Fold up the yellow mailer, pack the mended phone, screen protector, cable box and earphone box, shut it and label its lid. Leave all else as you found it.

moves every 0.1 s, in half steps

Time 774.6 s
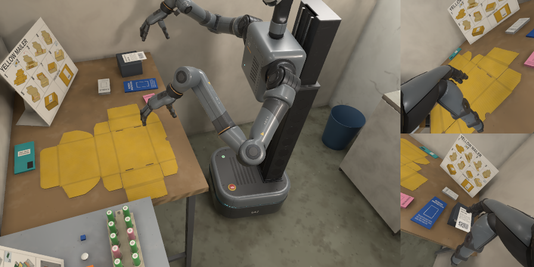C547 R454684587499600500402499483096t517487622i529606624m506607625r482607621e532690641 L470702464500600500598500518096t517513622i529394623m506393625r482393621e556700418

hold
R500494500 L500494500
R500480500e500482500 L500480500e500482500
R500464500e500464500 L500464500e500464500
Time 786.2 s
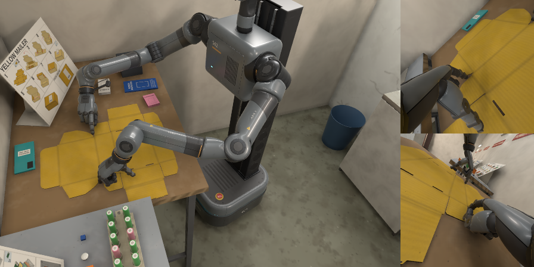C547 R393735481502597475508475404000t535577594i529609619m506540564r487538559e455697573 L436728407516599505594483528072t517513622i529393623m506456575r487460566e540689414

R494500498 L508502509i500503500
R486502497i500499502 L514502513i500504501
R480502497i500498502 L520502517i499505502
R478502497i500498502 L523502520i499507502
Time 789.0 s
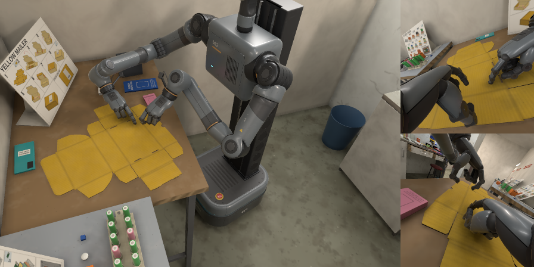C547 R428735496524597493552481416000t535577594i530613619m506540564r487538559e459698583 L460723480476597506555508583027t517482609i527422617m506456574r487460566e545712437

L515538575502476511500t500501500i500499499m500500501e488522559
L510554558502486507500t500496499i500507492m500500499r500500499
Ri499495502 L504552533501492503500t500502499i500500496m500499500r500501500
Ri499494503 L501542511i500498498
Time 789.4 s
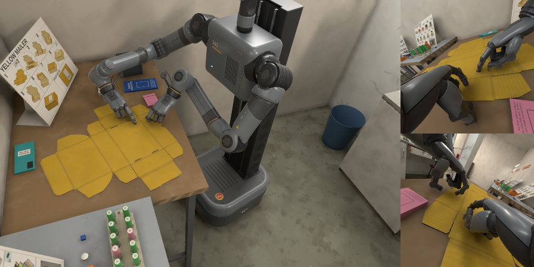C547 R428735496525596492551480417000t535577594i530613619m506540564r487538559e459698583 L461732491471596504546510588027t517483608i527423612m506456574r487460566e545716447

Ri499493503 L500524500t500504500i501497498m500500501r500500501
Ri499493503 L501512498
Ri499493503 L499512497
Ri499493503 Lt499503501
Ri499492503
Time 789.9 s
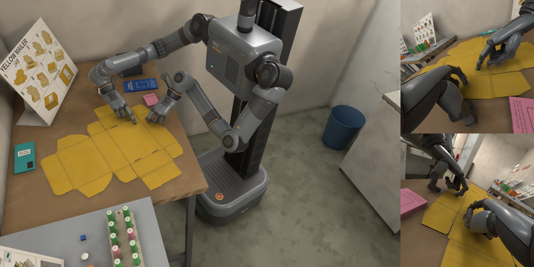C547 R428735495525596492551480417000t535577594i530612620m506540564r487538559e459698583 L462733491471595505546510588028t518483608i527422609m506456575r487460567e546717447

Lt498504501e485486476
Le467468455
Ri499492503 Lt498505501e460456450
L499514496t498505501e459450452
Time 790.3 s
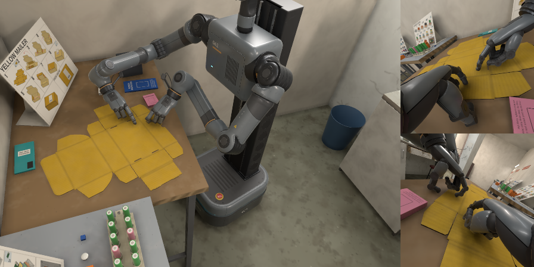C547 R429735495525596492551480417000t535577594i530611620m506540564r487538559e459698583 L461733491470595505546510588028t518484608i527422609m506456575r487460567e540711440

Le458448456
Lt498505500e456444462
Ri499491503 Lt497506500e460444469
R501518498 L489514494e468458483
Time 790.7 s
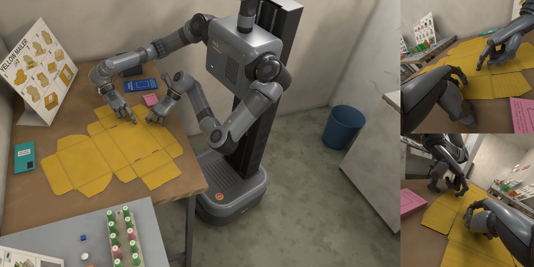C547 R429735495525596492551480417000t535577594i530611620m506540564r487538559e459698583 L461733491470595505546510588029t518484608i527422609m506456575r487460567e531699432

R502520501 L481514494e477474492
L480514491
R500520500 L480514489
Ri499491503 L485510493496496501500t502502500
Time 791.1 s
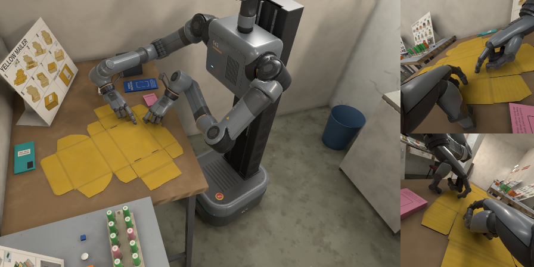C547 R429735495525596492551479417000t535577594i530611620m506540564r487538559e460699583 L458732490471595506547509588033t514488608i527422609m506456575r487460567e528695431

Ri499490503 L491504497493494502500t502501500
L494500500488494504500t503500500
L495496503483494507500t503499499e472478514
L496492505478496503500e432416508
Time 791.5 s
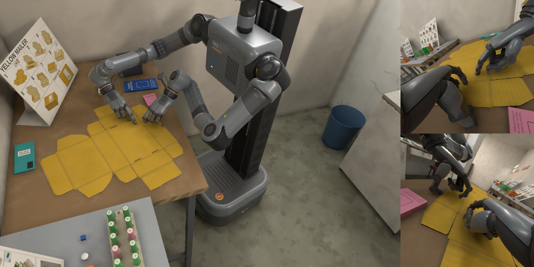C547 R429735495526596492551479417000t535577594i530611620m506540564r487538559e460699583 L458732490469595499543515589032t516488609i527422609m506456575r487460567e524694434

Ri499489504e497494503 L496488501475494500500t502499499e404354516
L495486496473494497500e409346537
L496484494472494497500t502499499e433372555
Ri499488504 L494484494470494494500t501498499e450398565
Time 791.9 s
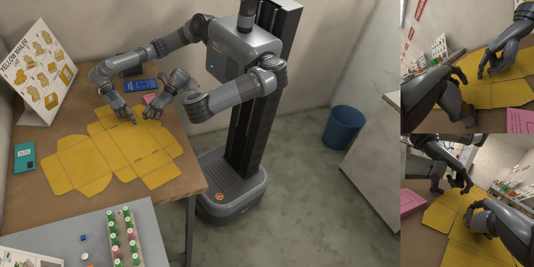C547 R428735495526596492551479417000t535577594i530612620m506540564r487538559e459698583 L457729491468593480540532586031t518487608i527422609m506456575r487460567e506665441

L494482498471494492500t499499500e465422571
L494480500472496488500e474436569
Ri499488504 L492480499475498487500e482446559
Ri499488504 L491480497484500492500e493462533
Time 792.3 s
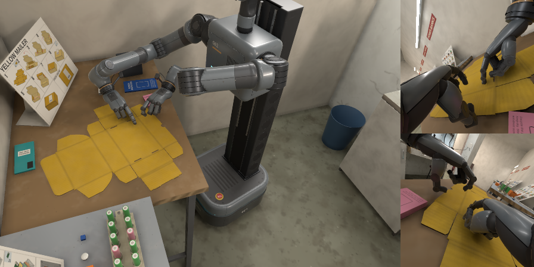C547 R429735495526596491551479417000t535577594i530611620m506540564r487538559e459698583 L457725490475587458540549577030t518485608i527422609m506456575r487460567e501650455

L486476491e499470510
Ri499487504 L485480489503504497500e503476484
L480480485511508493500
L475484481516512491500
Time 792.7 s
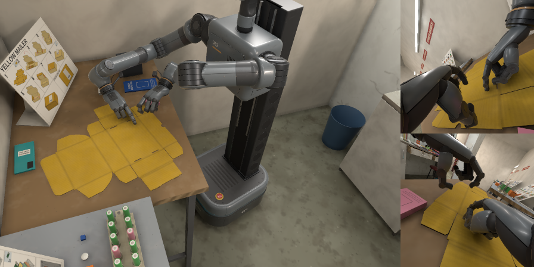C547 R429735495526596492551479417000t535577594i530611620m506540564r487538559e459698583 L454721488476587458543549576030t517485608i527422609m506456575r487460567e501644453

L473488480519516487500
L471492480522518486500
L472494478522518486500
L471498480520516486500
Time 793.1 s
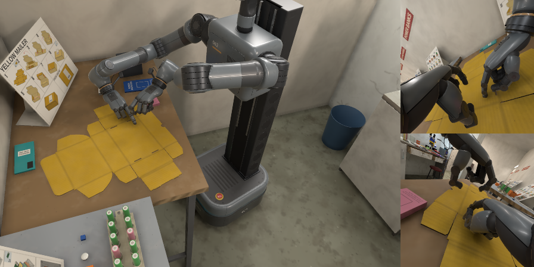C547 R429735495526596491551479417000t535577594i530610620m506540564r487538559e459698583 L448718485480594473556533576030t517485608i527422609m506456575r487460567e505639441

Ri499487504 L474502483515516488500
L491512495505518497500e511490480
L511522506497516503500
L519528513493510508500
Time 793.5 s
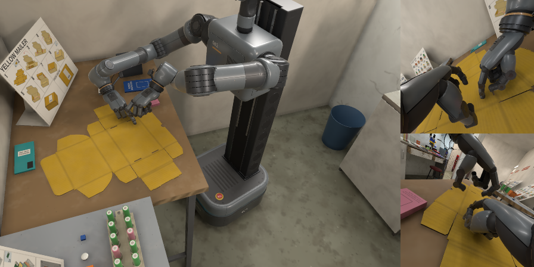C547 R429735495526596491552479417000t535577594i530610620m506540564r487538559e459698583 L446719483483597482567525570030t517485608i527422609m506456575r487460567e507637437

L518532515493504508500
L515534511494500504500
L506530506e493532508
L502518501
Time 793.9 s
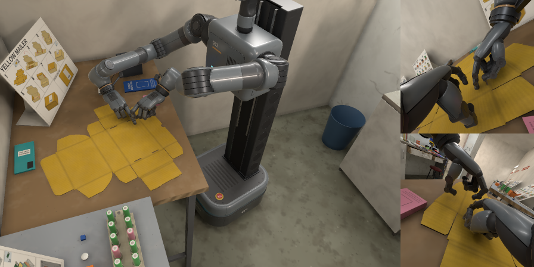C547 R429735495526596491551479417000t535577594i530610620m506540564r487538559e459698583 L449726486478595478568531567030t517485608i527422609m506456575r487460567e505643440

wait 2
L498502499
hold
Ri499486505
L496504499
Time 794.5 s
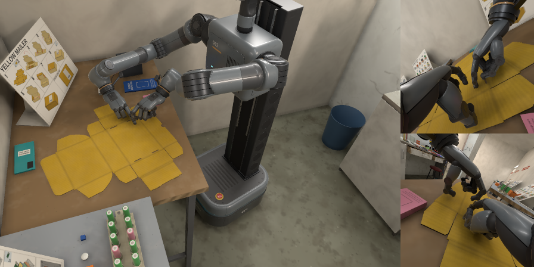C547 R429735495526596491551479417000t535577594i530610621m506540564r487538559e459698583 L449727486478595478567531567030t517485608i527422609m506456575r487460567e505644440

hold
Ri499488504
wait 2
Ri499489503 L513502505513490505500
L528502512525480506500
